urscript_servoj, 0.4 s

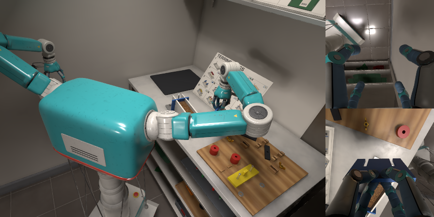R joints 68 99 -50 111 -72 99 97, 369 -446 229, -2 -1 -100, -43 90 0, 10, tips 0 -12 123, 12 0 123, 0 12 124, -12 0 123. L joints 40 135 -50 127 -59 68 103, 250 505 189, 0 0 -100, -7 100 0, 89, tips 0 51 123, 51 0 123, 0 -51 123, -51 0 123. Torso joints 437. Base. Camera -486 -428 831, 74 25 -62, 36 -93 6
servoj([1.1811, 1.7215, -0.8749, 1.9399, -1.2620, 1.7226, 1.6923]) # right
rq_move(235) # right
set_thumb([0.000, -0.012, 0.123]) # right
set_index([0.012, 0.000, 0.123]) # right
set_middle([0.000, 0.012, 0.124]) # right
set_ring([-0.012, 0.000, 0.123]) # right
servoj([0.7010, 2.3548, -0.8703, 2.2142, -1.0324, 1.1843, 1.8030]) # left
rq_move(75) # left
set_thumb([0.000, 0.051, 0.123]) # left
set_index([0.051, 0.000, 0.123]) # left
set_middle([0.000, -0.051, 0.123]) # left
set_ring([-0.051, 0.000, 0.123]) # left
set_torso([0.437])
set_base([0.000, 0.000, 0.0000])

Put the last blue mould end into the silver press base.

servoj([1.3903, 1.4126, -0.9297, 1.9310, -1.2685, 1.8185, 2.4643]) # right
rq_move(255) # right
set_thumb([0.000, -0.004, 0.118]) # right
set_index([-0.003, 0.000, 0.116]) # right
set_middle([0.000, -0.003, 0.116]) # right
set_ring([0.000, 0.000, 0.116]) # right
servoj([0.7006, 2.3541, -0.8700, 2.2151, -1.0330, 1.1839, 1.8042]) # left
rq_move(74) # left
set_thumb([0.000, 0.052, 0.123]) # left
set_index([0.052, 0.000, 0.123]) # left
set_middle([0.000, -0.052, 0.123]) # left
set_ring([-0.052, 0.000, 0.123]) # left
